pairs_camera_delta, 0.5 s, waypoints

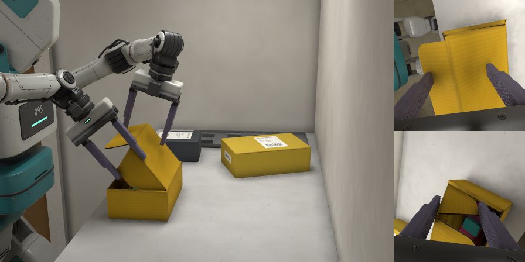R -169 83 1376, 62 75 23, -79 60 13, 71. L -144 8 1505, -28 91 31, 95 32 -7, 100. Base. Camera 1411, -1 -96 -28

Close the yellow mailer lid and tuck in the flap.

R: position x=+0 y=-1 z=-1 rotation rx=-0.1 ry=+0.0 rz=+0.4 grip=-4 | L: position x=+7 y=+16 z=+3 rotation rx=-2.1 ry=+4.0 rz=-13.0 grip=-43
